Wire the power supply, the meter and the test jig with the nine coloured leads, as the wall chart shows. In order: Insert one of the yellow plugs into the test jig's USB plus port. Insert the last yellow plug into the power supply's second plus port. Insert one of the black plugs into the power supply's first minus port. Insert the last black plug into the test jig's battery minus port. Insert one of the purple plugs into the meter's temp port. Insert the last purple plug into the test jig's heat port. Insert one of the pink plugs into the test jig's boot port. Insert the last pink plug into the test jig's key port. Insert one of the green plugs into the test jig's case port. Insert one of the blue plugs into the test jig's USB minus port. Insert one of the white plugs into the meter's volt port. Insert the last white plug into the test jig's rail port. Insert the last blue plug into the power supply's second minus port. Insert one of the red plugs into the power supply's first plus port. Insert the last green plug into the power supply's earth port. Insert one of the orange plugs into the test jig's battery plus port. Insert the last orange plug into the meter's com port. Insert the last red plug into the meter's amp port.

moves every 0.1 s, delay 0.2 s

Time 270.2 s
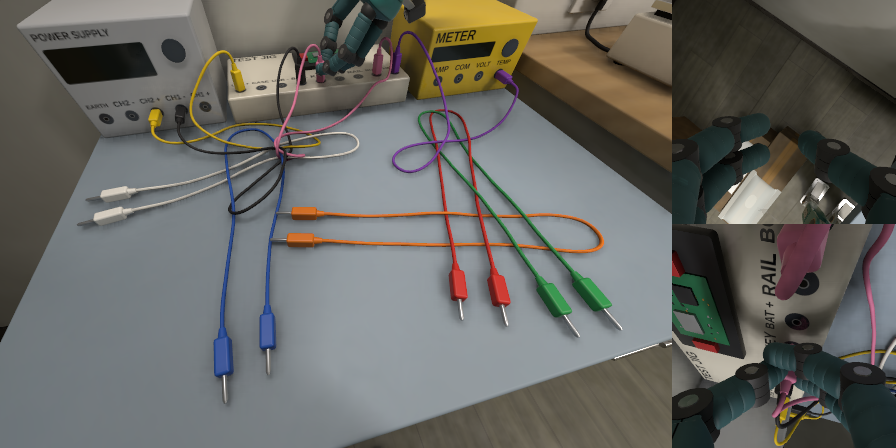C551 R493538363441580503532528410000t500494643i512495641m488513647e574461310 L375497290466594506567520572018t500518646i512482647m488483647e373428217 E485552

Rt500496500i500505501m500503500
Rt500495499i500506501m500504499
Rt500492501i500515504m500506499
Rt500492501i500516504m500503499
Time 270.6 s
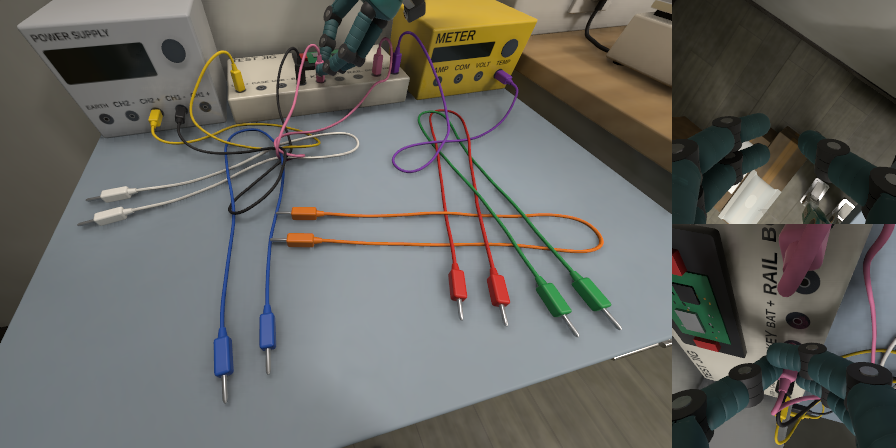C551 R493538363441580503532528410000t500490643i512498640m488516648e574461310 L375497290466594505567520572018t500518646i512482647m488483647e373428217 E485552

Rt500494502i500514504m500500499
Ri500509503
hold
Rm500499500
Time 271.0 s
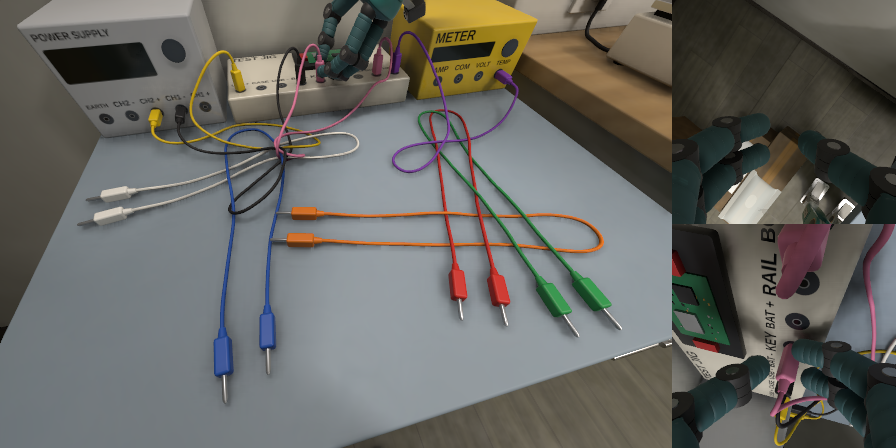C551 R493538363441580503532528410019t500481645i512515645m488519647e574461310 L375497290466594505567520572018t500518646i512482647m488483647e373428217 E485552

hold
R504493499t500501500
R510482498499500500500
R517475493493504497500i500499500
R522476483485509493500
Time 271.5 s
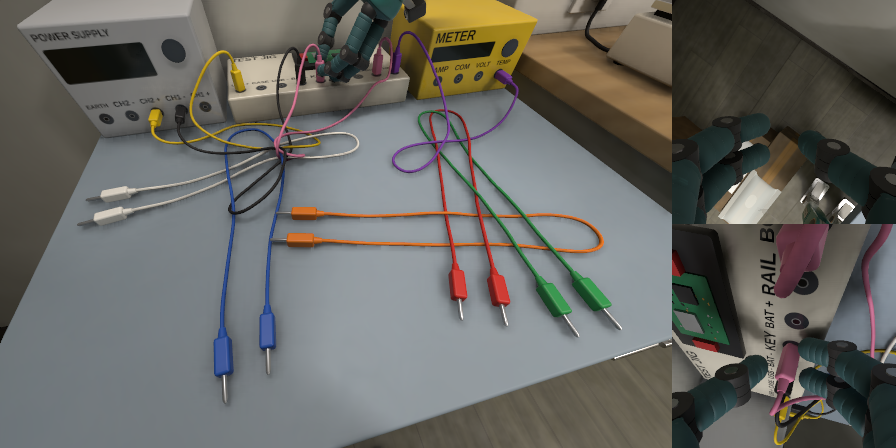C551 R493537363441580503532528410020t500481645i512518646m488518646e574460310 L375498290466594505567520572018t500518646i512482647m488483647e373428217 E485552

R525483473479513489500
R526494464476515486500
R526502457475515485500
R526504454477515485500
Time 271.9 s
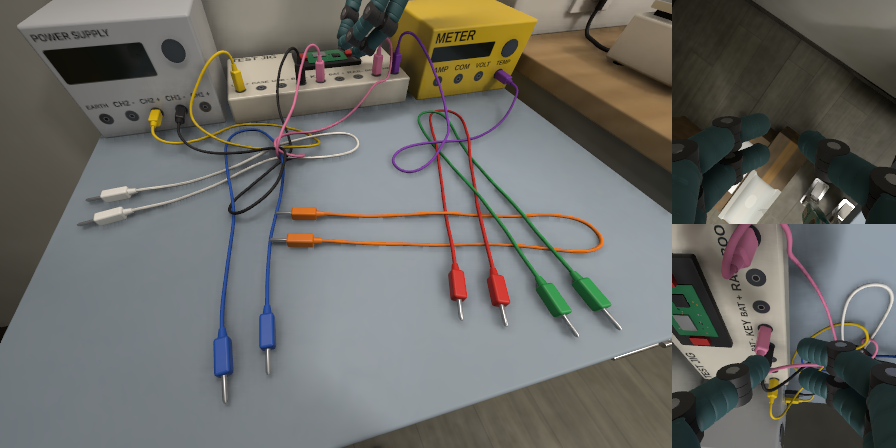C551 R502528356448585495523508403019t500481645i512517646m488517646e580449308 L375497290466594505567520572018t500518646i512482647m488483647e373428217 E485552

R528505452479515484500
R528505451480514484500e505481495
R527505451481514483500e503483495
R527505452482514482500e503486495
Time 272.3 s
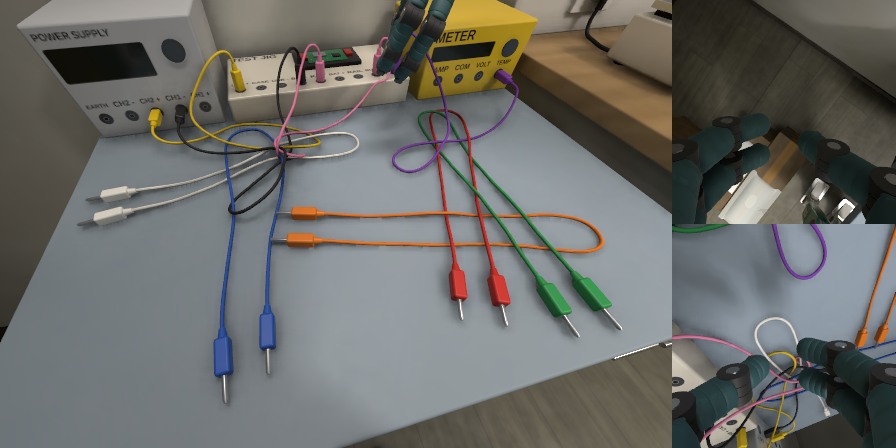C551 R514529336464590475498473404019t500481645i512517646m488517646e583441306 L375498290466594505567520572018t500518646i512482647m488483647e373428217 E485552

R528505452483513482500e504490495
R528506451484513481500e508497497
R527505452484513480500e511503497
R527506452484514479500e510507498
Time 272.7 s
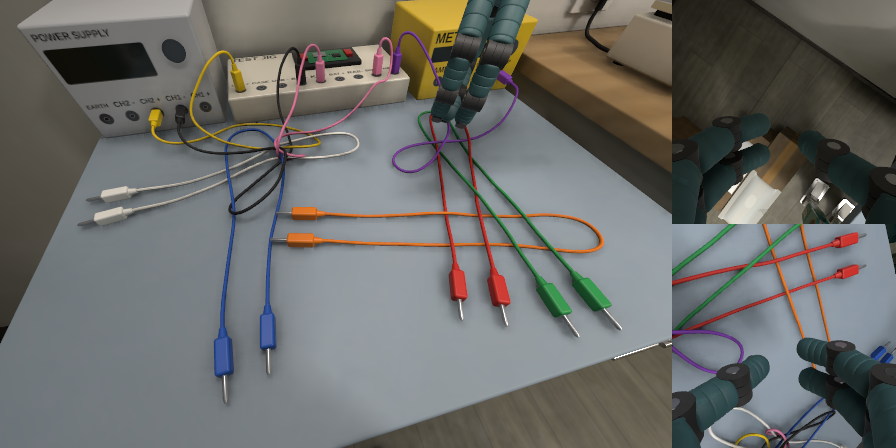C551 R527532315480588457469453417019t500481645i512517646m488517646e585435304 L375498290466594505567520572018t500518646i512482647m488483647e373428217 E485552

R526504454485514477500e507508499
R525507456485513475500e505514502
R521510463487512475500e499517505
R516513471489511476500e491518507
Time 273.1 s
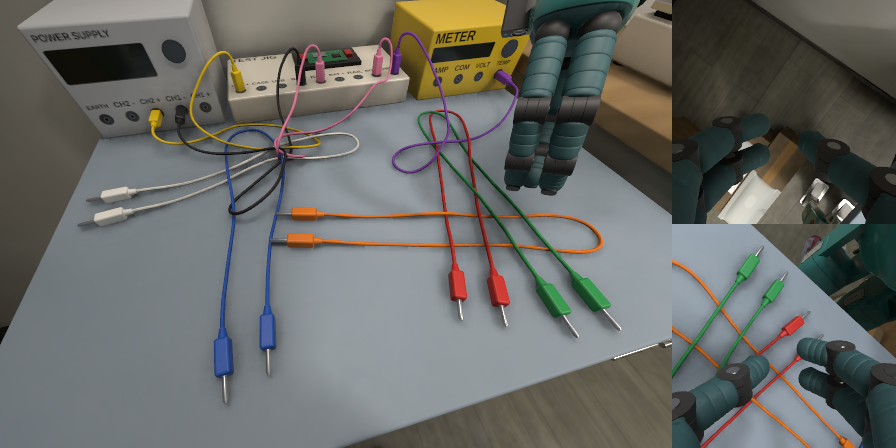C551 R539534294496580441438451438019t500481645i512517646m488517646e590436303 L375497290466594506567520572018t500518646i512482647m488483647e373428217 E485552

R510516481492508482500e492522507
R504519492495504491500e495523506
R501516498498501497500
R500507500
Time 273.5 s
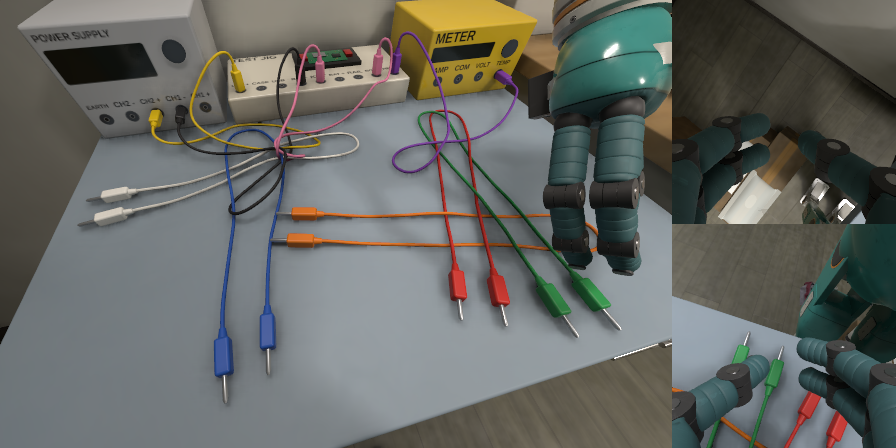C551 R547539281511569428416467456019t500481645i512517646m488517646e588444305 L375498290466594506567520572018t500518646i512482647m488483647e373428217 E485552

hold
hold
hold
R500502500
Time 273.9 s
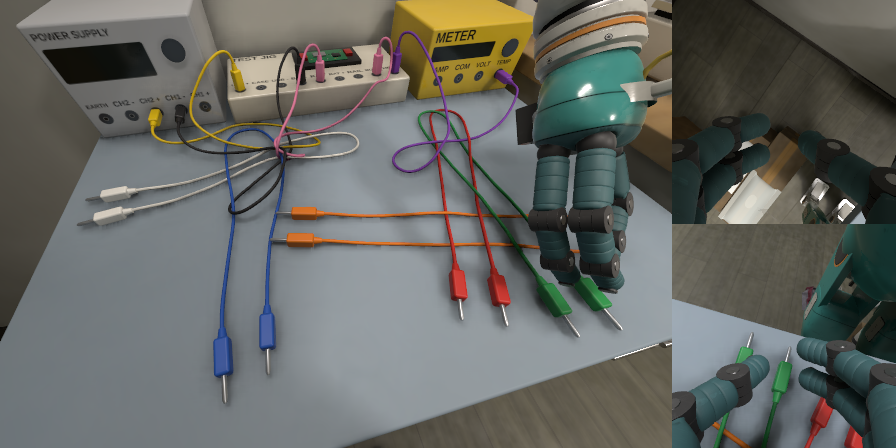C551 R547543281512567427415469458019t500481645i512517646m488517646e587448306 L375497290466594506567520572018t500518646i512482647m488483647e373428217 E485552

R499504500
R498505500
R497505500
R498505500
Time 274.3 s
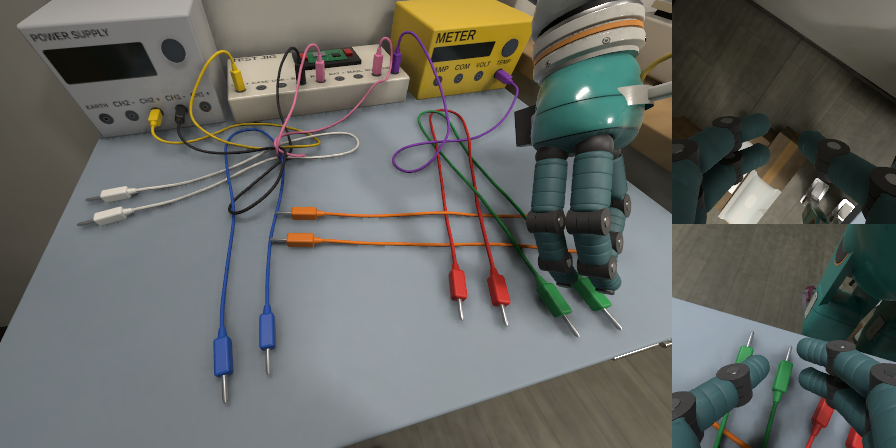C551 R547544281512567427415469458019t500481645i512517646m488517646e587449306 L375497290466594505567520572018t500518646i512482647m488483647e372428217 E485552

R498505500500501500500
R498506500
R498506500
R499505500
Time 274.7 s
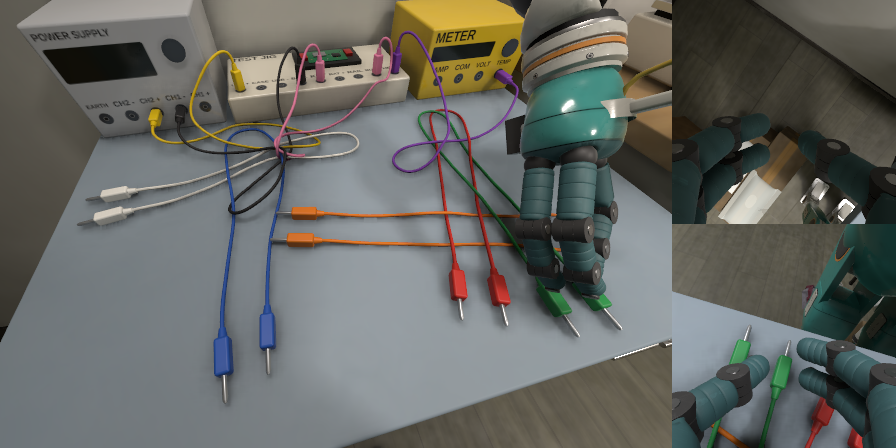C551 R546546281511567427415469458019t500481645i512517646m488517646e585451307 L375497290466594505567520572018t500518646i512482647m488483647e373428217 E485552

R500505500
R500505500
R500506500
R500506500
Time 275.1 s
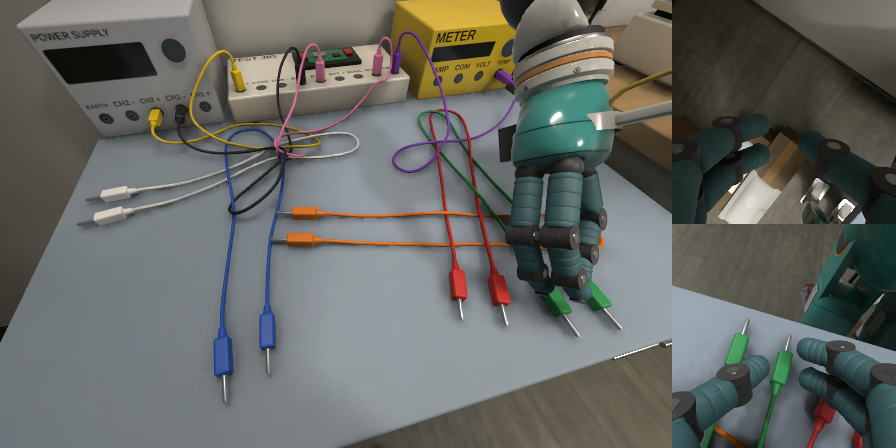C551 R545548281511567427415469459019t500481645i512517646m488517646e585452307 L375497290466594505567520572018t500518646i512482647m488483647e373428217 E485552

R500505500
R500505500
R501505500
R500500500
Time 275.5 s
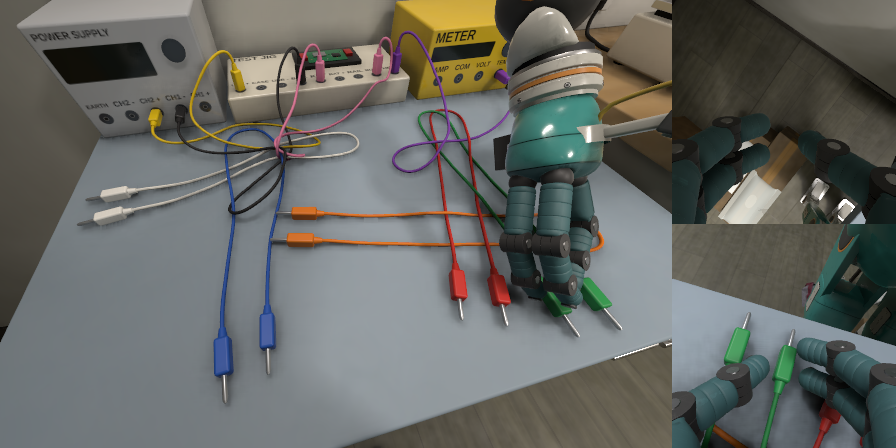C551 R545551281511567427415469459019t500481645i512517646m488517646e584454308 L375497290466594505567520572018t500518646i512482647m488483647e373428217 E485552

Rt500499501
Rt500498501
Rt500499501
hold
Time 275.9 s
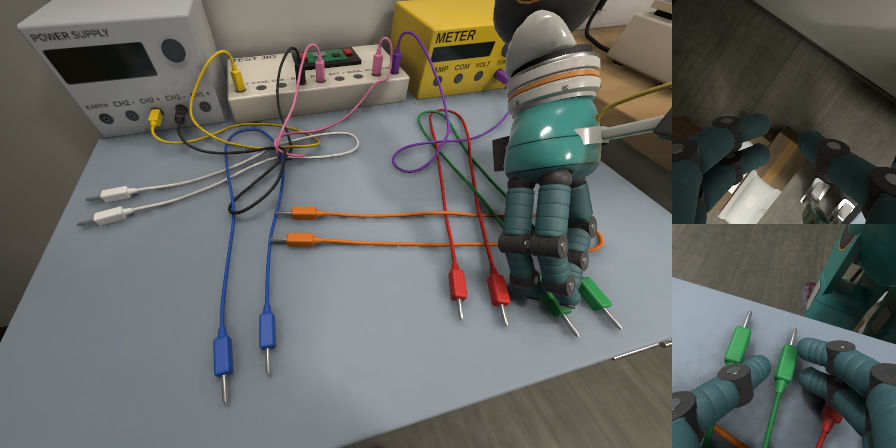C551 R546551281511567427414469458018t500482645i512517646m488517646e584454308 L375498290466594505567520572018t500518646i512482647m488483647e373428217 E485552

hold
R500501499t500503500i500497500m500497500
R500502499t500505500i500496500m500495500
R500503499i500496500
R500503500t500504500i500496500m500495500
Rt500504500i500496500m500495500
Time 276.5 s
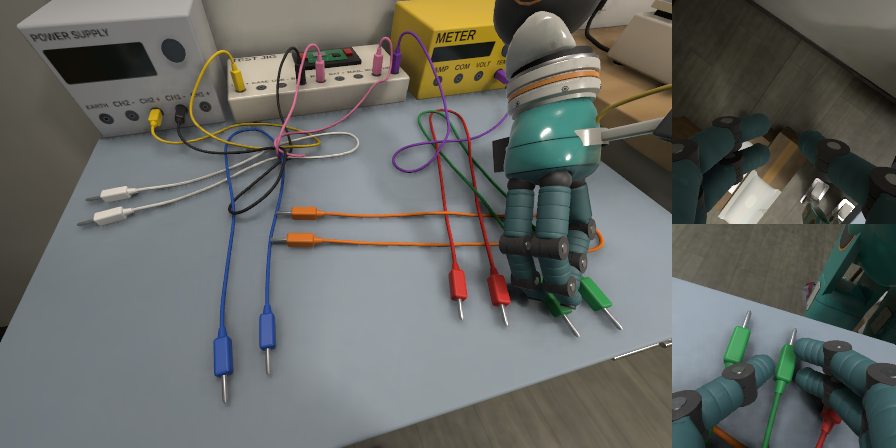C551 R546551281511567427415469458012t500486645i512514646m488514646e584454308 L375497290466594505567520572018t500518646i512482647m488483647e372428217 E485552

Rt500501501i500496500m500499500
Rt500498500i500496500m500500499
Rt500498500i500496500
Ri500495500
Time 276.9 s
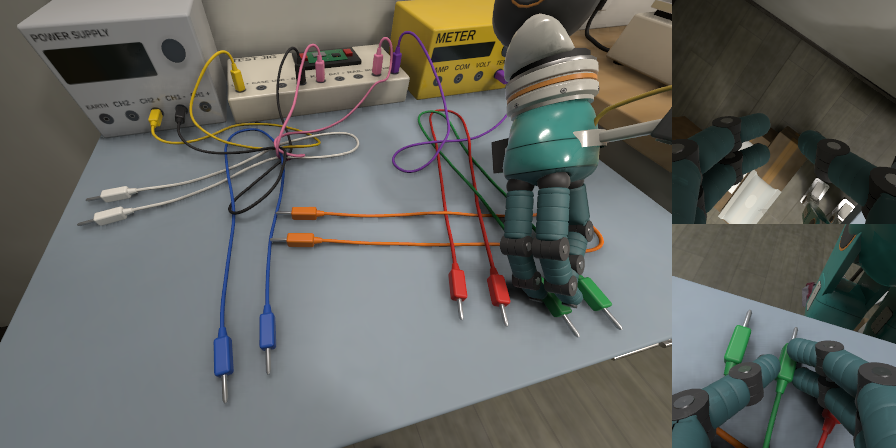C551 R546552281511567427415469458005t500489645i512510646m488513647e584455308 L375498290466594505567520572018t500518646i512482647m488483647e373428217 E485552

R500500500t500504499i500497499m500496499
R500497500t500517492i500488493m500486494
R500494500t500527484i500481488m500477489
R500490500t500522487i500486492m500479490
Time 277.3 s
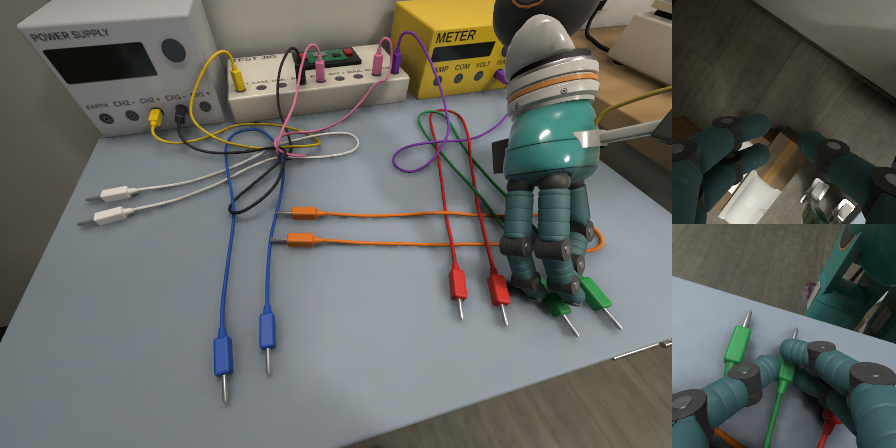C551 R546552281511567427415469459002t500490645i512505646m488513646e584455308 L375498290466594505567520572018t500518646i512482647m488483647e373428217 E485552

R500487500t500514493i500494497m500482493
R500486500t500508497i500498500m500485495
R500486500m500485494
R500488501t500510496
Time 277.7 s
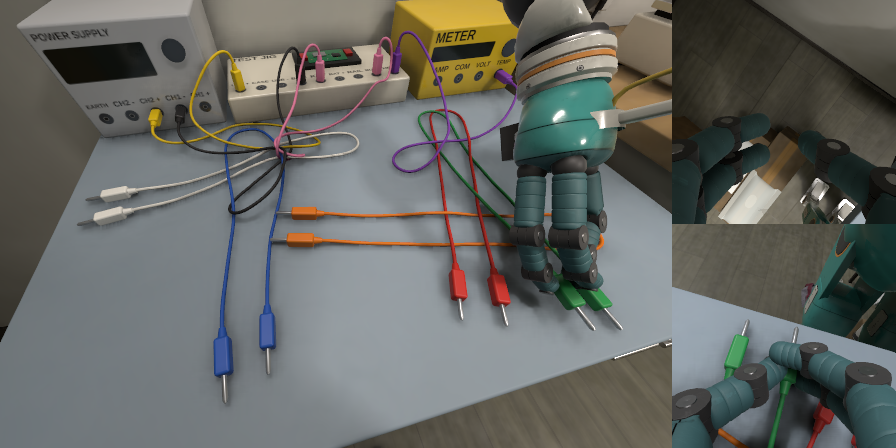C551 R546547281511567427415469458000t500493643i512499642m488513647e585452307 L375497290466594505567520572018t500518646i512482647m488483647e372428217 E485552

R500492500
R500496499
hold
hold
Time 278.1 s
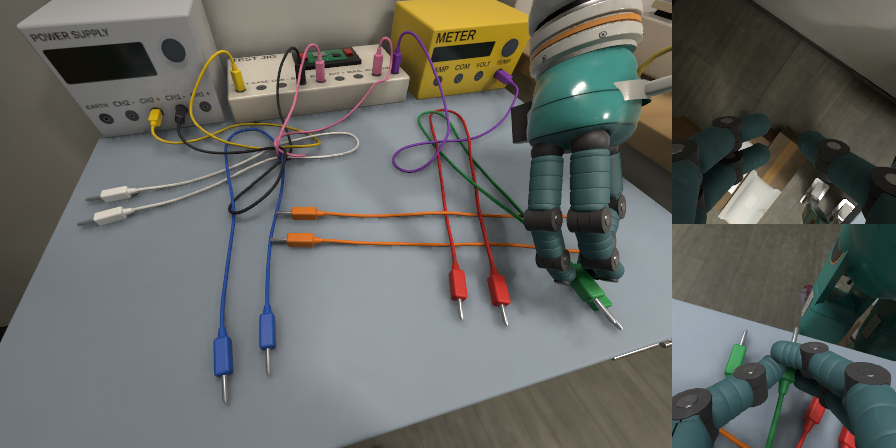C551 R546543281511567427415469458000t500492644i512500643m488513647e587448306 L375497290466594505567520572018t500518646i512482647m488483647e373428217 E485552

hold
R498490502502499502500
R494478505506499505500
R487465513511498509500
R480458520514497511500t500511495i500496498m500484493
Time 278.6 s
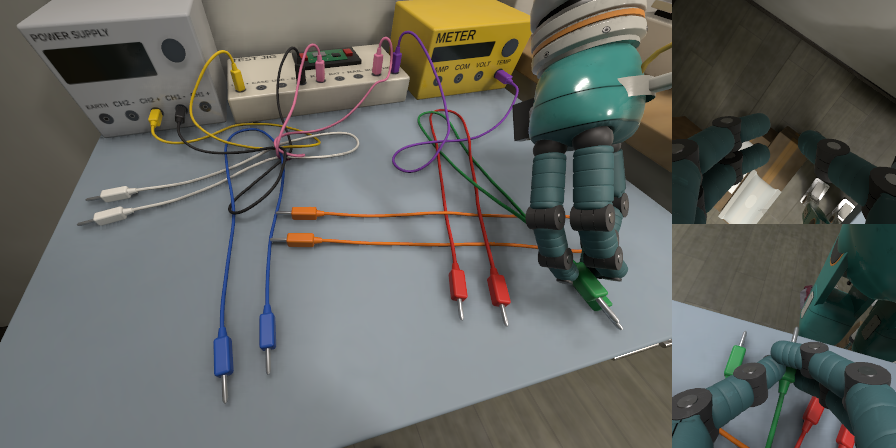C551 R545541281511568427415468458000t500492644i512500643m488513647e587447306 L375497290466594505567520572018t500518646i512482647m488483647e372428217 E485552

R473458528517496513500
R467463533518496513500
R463473537518495513500
R460482540519495513500
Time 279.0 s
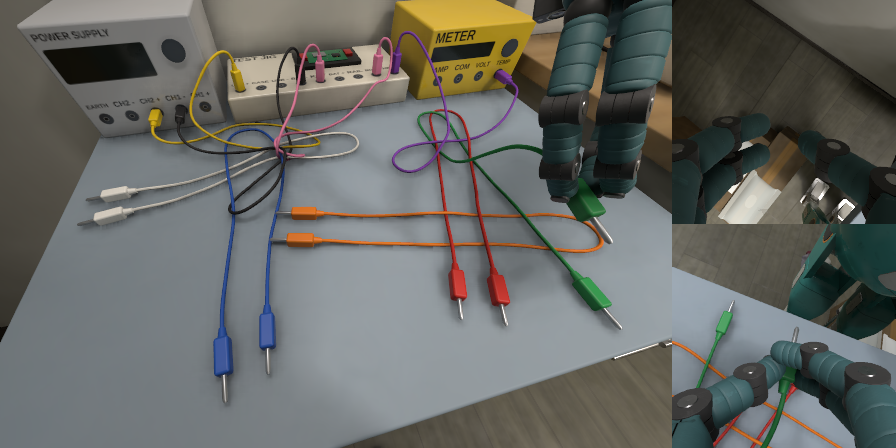C551 R537525289501582443423465447000t500492644i512500643m488513647e593433301 L375497290466594505567520572018t500518646i512482647m488483647e372428217 E485552

R459490542519495512500t500513494i500495498m500483493e483491504
R458495543520495512500e480493505
R457498543520495511500t500516492i500492496m500480491
R457499542520494511500t500519490i500490494m500477489
